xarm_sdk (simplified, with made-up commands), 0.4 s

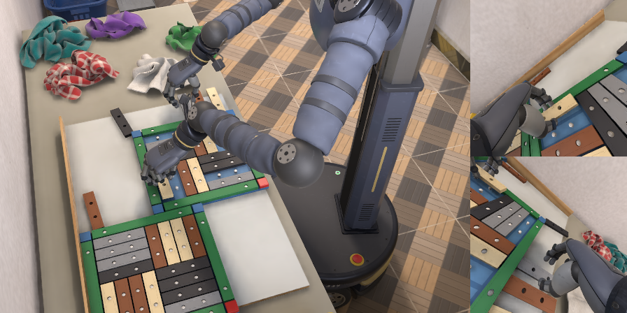R 471 -40 789, -1 0 -100, 96 27 -1, 36, tips 15 21 124, 24 72 126, 6 73 125, -10 40 66, -21 39 60. L 519 257 791, 5 2 -100, -96 -29 -6, 22, tips 15 -28 124, 24 -66 125, 6 -65 125, -10 -43 56, -22 -42 51. Base. Camera 363 1127 1810, -2 -68 -74, -100 3 0
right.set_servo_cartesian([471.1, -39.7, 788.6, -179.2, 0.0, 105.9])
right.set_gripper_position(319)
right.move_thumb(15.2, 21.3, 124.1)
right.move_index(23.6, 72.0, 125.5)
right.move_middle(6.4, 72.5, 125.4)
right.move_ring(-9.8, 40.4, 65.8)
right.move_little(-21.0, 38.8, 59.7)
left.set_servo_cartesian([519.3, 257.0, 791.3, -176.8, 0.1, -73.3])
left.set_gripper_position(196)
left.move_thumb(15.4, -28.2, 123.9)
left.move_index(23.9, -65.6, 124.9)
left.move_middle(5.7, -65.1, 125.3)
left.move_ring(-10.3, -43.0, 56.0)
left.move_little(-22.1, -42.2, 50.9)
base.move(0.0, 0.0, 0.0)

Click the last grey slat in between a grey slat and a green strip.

right.set_servo_cartesian([471.1, -41.5, 779.7, -179.2, 0.0, 106.1])
right.set_gripper_position(321)
right.move_thumb(15.3, 21.4, 124.1)
right.move_middle(6.4, 73.1, 125.6)
right.move_ring(-9.8, 40.4, 65.5)
right.move_little(-20.8, 38.8, 59.8)
left.set_servo_cartesian([518.9, 256.2, 786.8, -177.1, 0.7, -73.8])
left.set_gripper_position(64)
left.move_thumb(16.4, -48.2, 117.9)
left.move_index(22.9, -57.6, 122.9)
left.move_middle(5.8, -53.6, 120.8)
left.move_ring(-10.4, -43.3, 55.9)
left.move_little(-21.7, -42.2, 51.0)
